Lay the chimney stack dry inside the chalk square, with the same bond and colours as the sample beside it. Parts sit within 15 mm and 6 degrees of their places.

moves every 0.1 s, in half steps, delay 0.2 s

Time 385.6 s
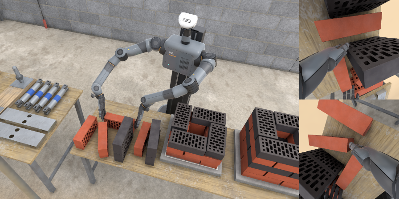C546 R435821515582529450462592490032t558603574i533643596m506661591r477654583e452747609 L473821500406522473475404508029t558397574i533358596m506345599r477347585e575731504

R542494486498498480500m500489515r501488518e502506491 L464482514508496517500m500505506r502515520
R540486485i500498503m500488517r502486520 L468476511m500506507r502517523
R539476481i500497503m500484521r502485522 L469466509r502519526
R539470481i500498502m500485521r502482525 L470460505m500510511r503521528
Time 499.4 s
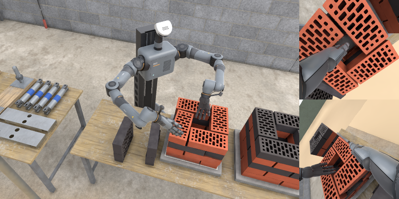C546 R551762457563534570547555431028t558603574i533643597m506653602r478641601e448746505 L600777474473541413488409461028t558397574i533357596m506347601r478356597e638736586

L476504510
Rr500499500 L472500510
Rr500503496 L477498509
L485500505
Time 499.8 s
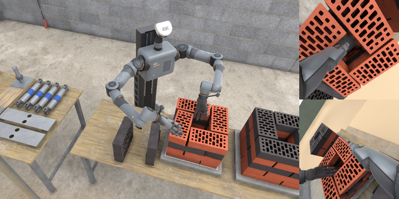C546 R552762457563534570547555431028t558603574i533643597m506653602r479640603e448746504 L596778476473541413487409461028t558397574i533357596m506347601r478356597e638735586

R494498501 L494500499
L505500495
R498500500 L511500493
hold
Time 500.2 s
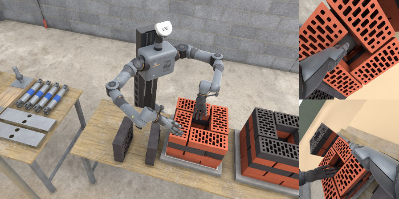C546 R551761457563534570547554431028t558603574i533643597m506653602r478641601e447746505 L596778475473541413487409461028t558397574i533357596m506347601r478355596e638735586

R504500501 L504500501
R502500502
hold
Rr500499500 L498498500
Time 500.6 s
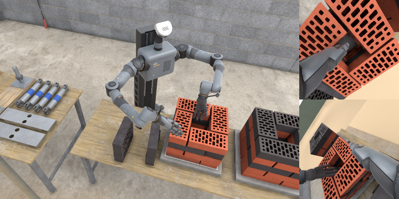C546 R551762457563534570547555431028t558603574i533643597m506653602r478641601e448746505 L597778475473541413488409461028t558397574i533357596m506347601r478355597e638736586

R500498500r500503496 L492498502
L484500503
R500498500 L479500507
R502498498 L477500507
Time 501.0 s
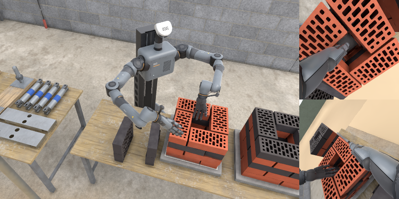C546 R551761457563534570547555431028t558603574i533643597m506653602r479640602e448746505 L595778475473541413488409461028t558397574i533357596m506347601r478355597e638735586

L479500505
R496498501 L486500501
R494498501 L499500496
L511500493r500501501
